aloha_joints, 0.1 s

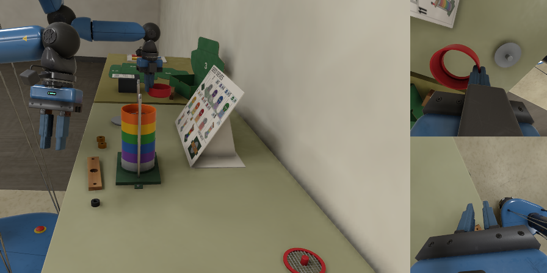R joints 11 1 101 -20 -97 -105, 434 -361 185, 0 -34 -94, -100 -1 0, 22. L joints 16 13 79 0 -92 -76, 500 337 135, -1 0 -100, -87 -50 0, 4. Torso joints 825. Base. Camera 772 -1017 513, -1 92 -38, 99 5 9
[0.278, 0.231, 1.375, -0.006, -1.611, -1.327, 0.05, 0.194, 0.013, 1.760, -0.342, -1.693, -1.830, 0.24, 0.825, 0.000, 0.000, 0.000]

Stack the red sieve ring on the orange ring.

[0.167, 0.239, 1.413, 0.000, -1.658, -1.216, 0.00, 0.195, 0.013, 1.761, -0.341, -1.693, -1.831, 0.24, 0.825, 0.000, 0.000, 0.000]
